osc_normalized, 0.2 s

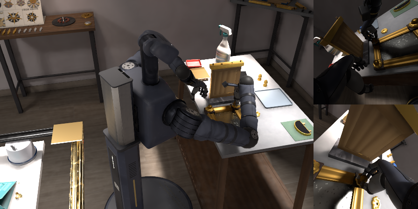R 601 -21 805, 0 -1 -100, 65 76 -1, 17, tips 15 32 124, 22 64 125, 4 62 125, -12 59 121, -28 61 109. L 407 80 854, 0 0 -100, -100 1 0, 58, tips 15 -10 124, 21 -84 126, 4 -83 125, -12 -84 122, -28 -86 109. Base. Camera -561 -975 1887, 44 67 -60, 83 -56 -2

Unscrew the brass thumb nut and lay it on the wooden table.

[0.005, -0.003, 0.007, 0.003, -0.001, 0.618, 0.96, 0.000, 0.009, -0.003, -0.004, -0.013, -0.001, 0.000, -0.015, -0.002, 0.000, -0.011, 0.000, 0.000, -0.010, 0.000, 0.000, 0.000, 0.000, 0.000, 0.000, 0.000, -0.21, 0.000, 0.000, 0.000, 0.000, 0.000, 0.000, 0.000, 0.000, 0.000, 0.000, 0.000, 0.000, 0.000, 0.000, 0.000, 0.000, 0.000, 0.000]
